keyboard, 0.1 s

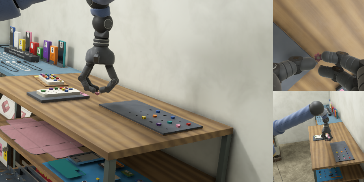R -117 363 1520, 0 100 0, -99 0 17, 6, tips 0 -17 159, 15 14 160, -15 10 159. Base. Camera 429, 2 22 97, 100 -9 0

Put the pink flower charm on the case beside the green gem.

> a13 w10 q1 x2
